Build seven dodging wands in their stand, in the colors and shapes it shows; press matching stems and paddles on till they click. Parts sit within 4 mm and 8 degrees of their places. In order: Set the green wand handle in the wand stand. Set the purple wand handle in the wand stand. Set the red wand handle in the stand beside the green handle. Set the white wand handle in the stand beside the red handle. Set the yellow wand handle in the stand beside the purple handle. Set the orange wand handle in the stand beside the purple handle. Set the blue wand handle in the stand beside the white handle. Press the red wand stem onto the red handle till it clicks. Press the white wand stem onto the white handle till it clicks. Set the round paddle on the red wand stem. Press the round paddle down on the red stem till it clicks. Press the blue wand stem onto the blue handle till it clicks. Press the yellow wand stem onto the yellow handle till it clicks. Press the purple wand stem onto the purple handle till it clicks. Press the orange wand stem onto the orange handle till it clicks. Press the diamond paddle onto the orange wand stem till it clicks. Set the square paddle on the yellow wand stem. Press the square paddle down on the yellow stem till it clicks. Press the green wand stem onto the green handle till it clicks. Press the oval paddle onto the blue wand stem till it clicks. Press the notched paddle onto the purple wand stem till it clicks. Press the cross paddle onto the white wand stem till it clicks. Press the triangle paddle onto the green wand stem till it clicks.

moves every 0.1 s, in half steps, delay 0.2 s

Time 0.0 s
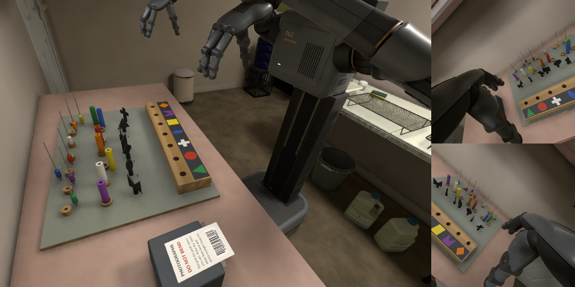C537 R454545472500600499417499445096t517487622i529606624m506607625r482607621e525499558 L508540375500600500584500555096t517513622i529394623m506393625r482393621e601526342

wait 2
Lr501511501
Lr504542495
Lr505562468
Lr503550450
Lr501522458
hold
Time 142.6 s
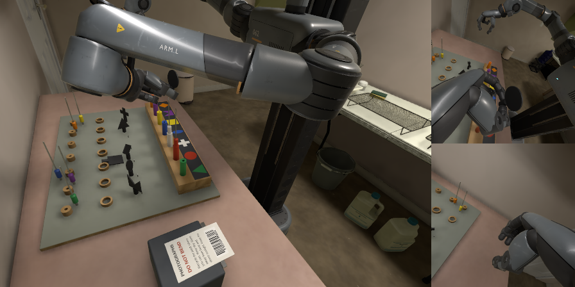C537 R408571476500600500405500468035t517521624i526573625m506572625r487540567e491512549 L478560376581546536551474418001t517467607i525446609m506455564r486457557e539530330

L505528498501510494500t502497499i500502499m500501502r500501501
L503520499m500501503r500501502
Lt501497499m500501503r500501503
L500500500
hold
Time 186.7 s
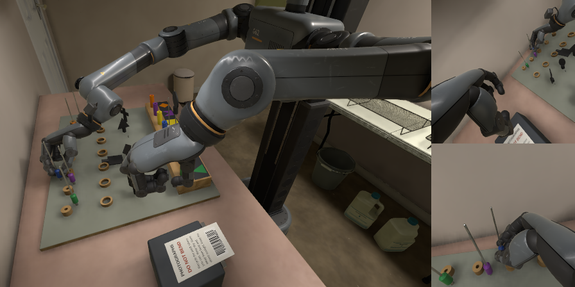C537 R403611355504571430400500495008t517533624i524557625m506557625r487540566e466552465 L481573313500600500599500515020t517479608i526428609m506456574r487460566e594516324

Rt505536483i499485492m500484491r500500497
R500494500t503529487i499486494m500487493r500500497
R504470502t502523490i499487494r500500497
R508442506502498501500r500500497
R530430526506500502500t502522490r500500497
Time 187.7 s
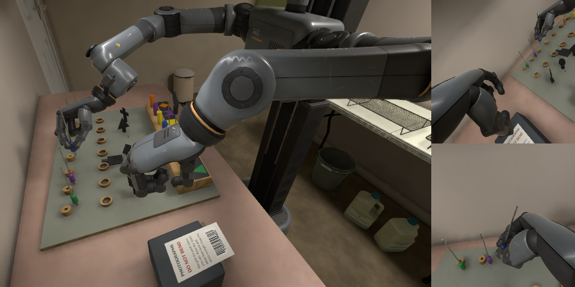C537 R416593365502575434400497495001t518538622i524555624m506557624r487540559e459539480 L481573313500600501599500515020t517479608i526428609m506456574r487460566e594516324

R584468562510500502500r500501499
R585472565512498503500
R587476566511498505500
R588480568509500504500
R586484568510500502500
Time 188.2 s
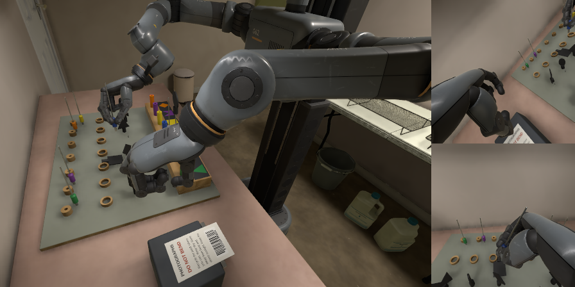C537 R438585383498581441400494494000t518539622i524553623m506557624r487542557e458529498 L481573313500600501599500514020t517479608i526428609m506456574r487460566e594516324

R587490566512500503500
R581498561511500505500t503530484i499484493m500480488r500501499
R569508552509500504500
R546522535506500501500
R523530518504500500500
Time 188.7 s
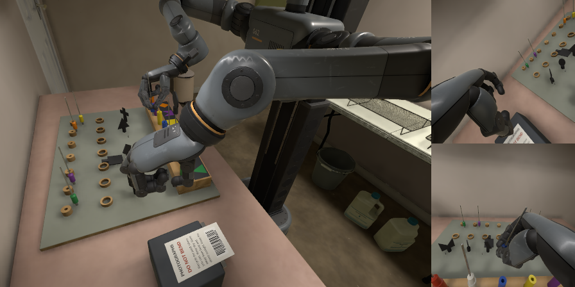C537 R460582400494585448401489494000t518539622i524553623m506557624r486543556e460523508 L481573313500600500599500514020t517479608i526428609m506456574r487460566e594516324

R510524507t502528486i499486493m500481489
Rt500521491i499490495m500484491
Rt500520492i499490496
hold
R500500500502500501500t500521491
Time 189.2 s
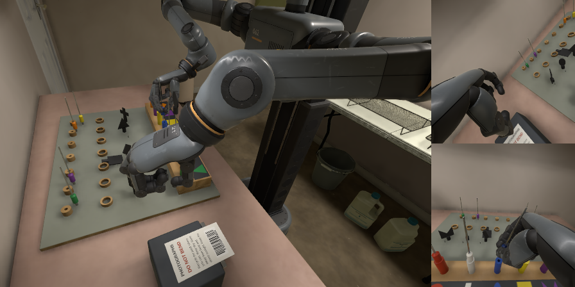C537 R465587404494586450401489494000t517539622i524553623m506557624r486543556e460525509 L480573313500600500599500515020t517479608i526428609m506456574r487460566e594516324

R501500498507500503500
R504502495514502508500
R505502493520504513500
R507500494522504514500
R504500495519504512500
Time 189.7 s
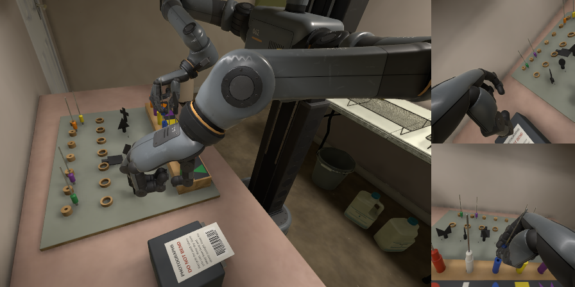C537 R465587403490589456401486494000t517539622i524552623m506557624r486543556e459524505 L480573313500600500599500515020t517479608i526428609m506456574r487460566e594516324

R503502497515504511500
R503502499508502506500i499493496
R502500501504500502500
R500500500
hold
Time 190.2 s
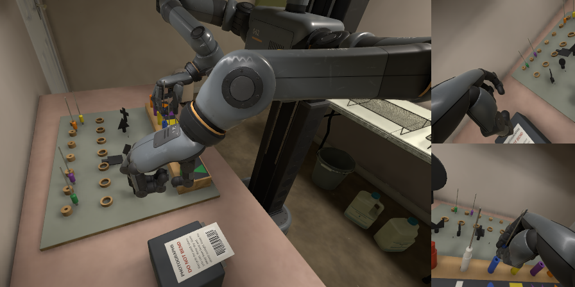C537 R466588403481593469403478494000t517539622i524552623m506558624r486543556e458523494 L481573313500600500599500515020t517479608i526428609m506456574r487460566e594516324

hold
R501504498499500493500
R499508497499500487500
R498510499498500484500
R498510499498500488500
R500510500
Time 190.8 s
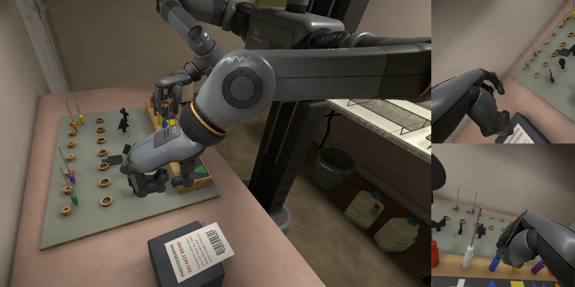C537 R466588402485594469402482494000t516539622i524552623m506558624r486543556e458524495 L481573313500600500599500515020t517479608i526428609m506456574r487460566e594516324

R500510500t501520491m500482490
R500512500
R500512500
R499512502
R499512502
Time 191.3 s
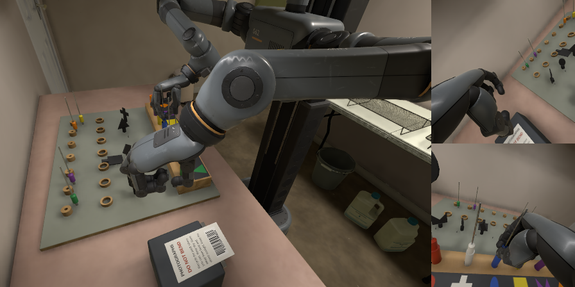C537 R466591402490594469401487494000t517539622i524552623m506558624r486543556e458526496 L481573313500600500599500515020t517479608i526428609m506456574r487460566e594516324

R502510501
R502514501t501522491m500481489
R500518500t502525488i499490496m500480487
R500522500t502528486i499488495m500478486
R500524500t503530485m500477486
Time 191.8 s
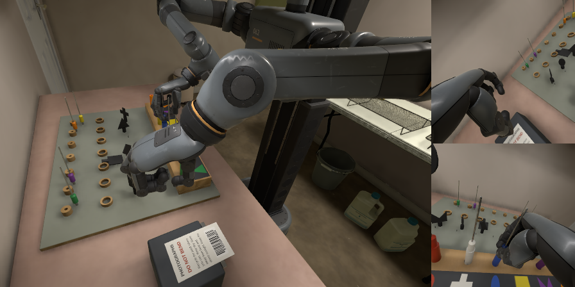C537 R466593402489594468401487494000t517539622i524552623m506558624r486543556e458527496 L481573313499600500599500515020t517479608i526428609m506456574r487460566e594516324

R502528501t505531483i499485493m500481491
R498502499501500498500
R498500499
hold
hold
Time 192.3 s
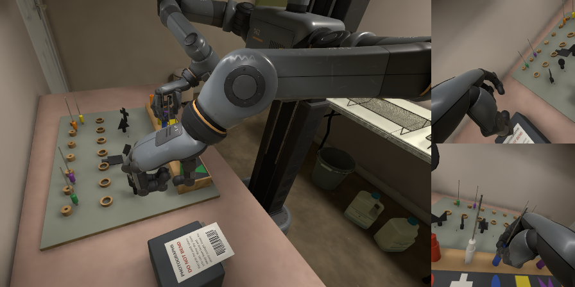C537 R466594403489594468401486494000t517540621i524552623m506558624r486543556e458527495 L481573313499600500599501515020t517479608i526428609m506456574r487460566e594516324

hold
hold
R502502501501500498500t503524489i499489495m500485493
R503500503502500496500t501509497i500496498m500495498
Rt500499500i500501500m500501500
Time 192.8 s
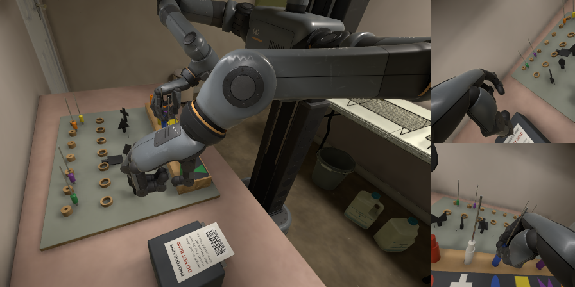C537 R466594402489594468401486494000t517540621i524552623m506558624r486543556e458527495 L481573313500600500599500515020t517479608i526428609m506456574r487460566e594516324

R502500501501498498500t500499500i500501500
Rt500498500i500501500m500501500
Rt500498500i500502500m500501500
Rt500494500i501508500m500505499r500499502
Rt500490501i501514501m500508500r500499505
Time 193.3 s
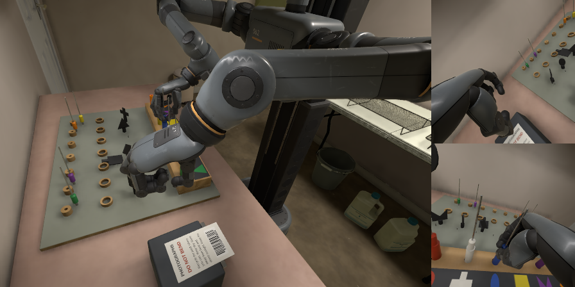C537 R466594403491595469401488493003t517537622i524553623m506561625r486543556e458527496 L481573313500600500599500515020t517479608i526428609m506456574r487460566e594516324

Rt500492501i501515501m500505500r500499505
R499498502t500495501i501506501m500501500r500499505
R498474510t500493501i501506500m500504500r500499505
R498444519t500493501m500505500r500499505
R498420530498502499500i500503500
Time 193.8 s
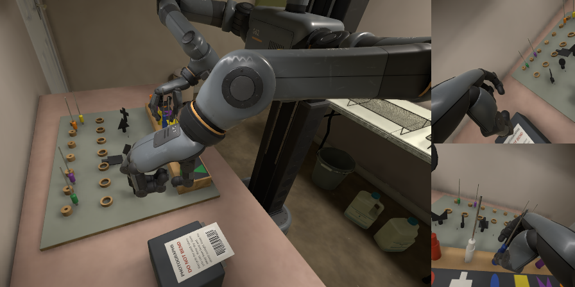C537 R466593403491595469401488493024t517528623i526569624m506568624r487541562e458526496 L481573313500600500599500515020t517479608i526428609m506456574r487460566e594516324

R490410537496504500500
R458440543492510499500
R423484543486514496500
R401516542485518496500
R396528540485518496500
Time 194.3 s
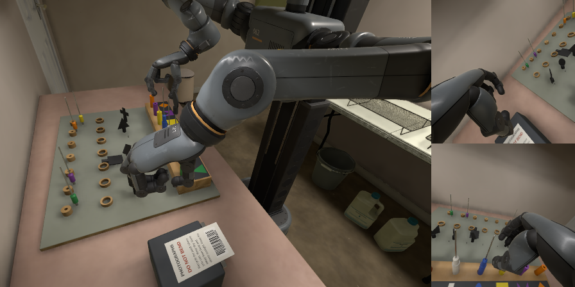C537 R462575411490594466401488498035t517521624i526572624m506573625r487540567e461517510 L481573313499600501599500514020t517479608i526428609m506456574r487460566e594516324

R398534534484518497500
R401536533483518499500
R401538532483518499500
R402540530483518499500
R401544527482518501500
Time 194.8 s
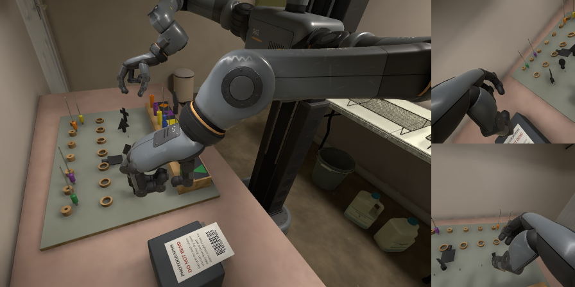C537 R435582421486588454401493515035t517521624i526572624m506573625r487540567e467521526 L481573313500600500599500514020t517479608i526428609m506456574r487460566e594516324

R401546527482518501500
R405548524482518501500
R407550519481518503500
R412550512483518504500e484534476
R424548504483518504500
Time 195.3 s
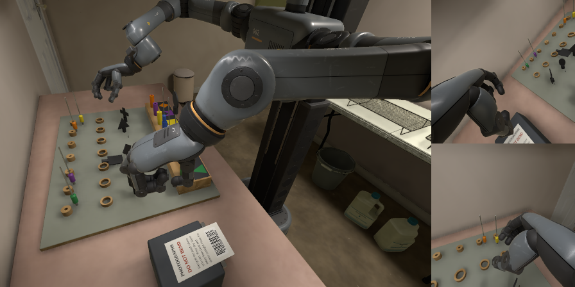C537 R407593428478580443405497532035t517521624i526572624m506573625r487540567e467529528 L481573313500600500599500515020t517479608i526428609m506456574r487460566e594516324

R447542492488514503500
R470534483493508501500
R487518484
hold
hold
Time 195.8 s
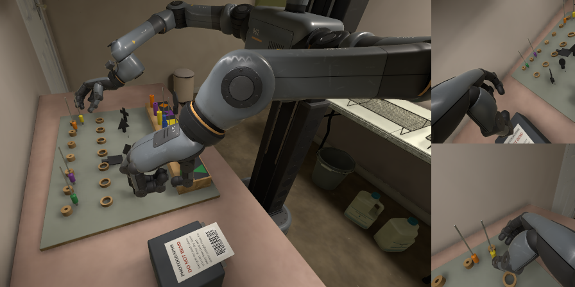C537 R389605428469572437410500544035t517521624i526572624m506573625r487540567e463538520 L480573313500600500599500515020t517479608i526428609m506456574r487460566e594516324

hold
R499510493t500504500i500499500m500498500
R494518484t500507500i500496500m500495500
R492522483
R493518486t500505500i500496500m500495500
